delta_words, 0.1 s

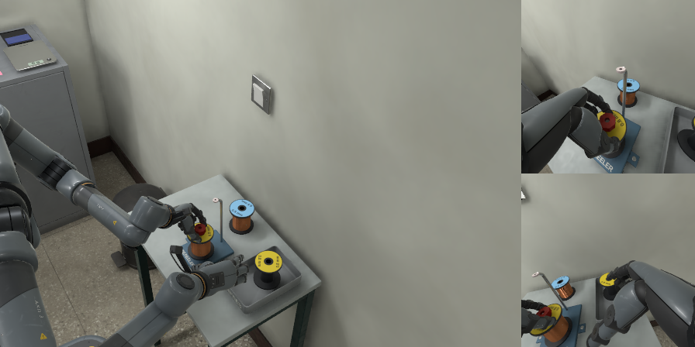R -56 1013 772, -13 69 71, 98 -1 19, 96, tips 16 -12 122, 29 106 123, 6 107 125, -18 107 121. L -122 1068 930, 49 87 -8, -3 -8 -100, 23, tips 16 -21 123, 26 -79 126, 6 -44 75, -13 -41 67. Camera 1184, 3 67 74, 100 -5 0

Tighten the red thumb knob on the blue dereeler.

R right 1 down 1 near 3 tipaway 0t500500500i500500500m500500500r501499500 L down 1 away 6 tipaway 0 close 4t500500500i499509499m500500500r500500500
